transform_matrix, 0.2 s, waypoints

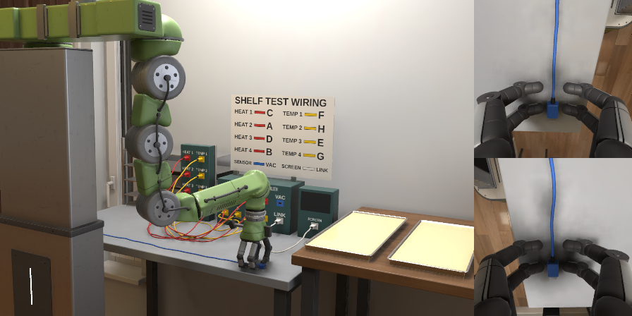R 342 -352 797, 0 0 -100, 100 0 0, 27, tips 19 -21 130, 18 22 130, -18 21 130, -18 -21 130. L 349 445 797, 0 1 -100, -100 -1 0, 27, tips 18 21 130, 18 -22 130, -18 -21 130, -18 21 130. Base. Camera -1018 -1038 1351, 87 48 -14, 48 -87 1
right matrix: 0.002 1.000 0.002 0.342 1.000 -0.002 -0.001 -0.352 -0.001 0.002 -1.000 0.797; gripper: 0.027; thumb: 0.019 -0.021 0.130; index: 0.018 0.022 0.130; middle: -0.018 0.021 0.130; ring: -0.018 -0.021 0.130
left matrix: 0.007 -1.000 0.001 0.349 -1.000 -0.007 0.005 0.445 -0.005 -0.001 -1.000 0.797; gripper: 0.027; thumb: 0.018 0.021 0.130; index: 0.018 -0.022 0.130; middle: -0.018 -0.021 0.130; ring: -0.018 0.021 0.130
base: 0.000 0.000 0.000

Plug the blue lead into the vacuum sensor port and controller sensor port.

right matrix: 0.001 1.000 0.001 0.341 1.000 -0.001 0.001 -0.351 0.001 0.001 -1.000 0.796; gripper: 0.016; thumb: 0.019 -0.016 0.130; index: 0.018 0.015 0.131; middle: -0.018 0.016 0.130; ring: -0.018 -0.015 0.131
left matrix: 0.004 -1.000 -0.003 0.349 -1.000 -0.004 -0.002 0.444 0.002 0.003 -1.000 0.797; gripper: 0.016; thumb: 0.018 0.016 0.130; index: 0.018 -0.017 0.130; middle: -0.018 -0.014 0.130; ring: -0.018 0.014 0.130
